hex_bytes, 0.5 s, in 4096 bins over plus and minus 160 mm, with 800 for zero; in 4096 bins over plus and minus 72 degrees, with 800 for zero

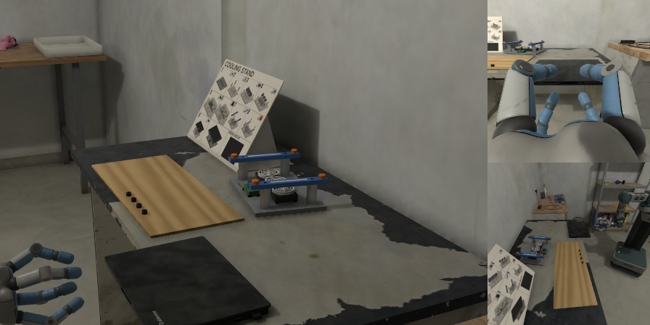R -311 578 1048, 90 0 43, 30 71 -64, 63, tips 0 -41 157, 41 0 158, 0 41 158, -41 0 158. Base. Camera 641, 0 32 95, 100 -1 0

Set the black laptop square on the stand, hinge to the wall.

69596F9EC8008008009C9800800800800800800800800800800800800800800800
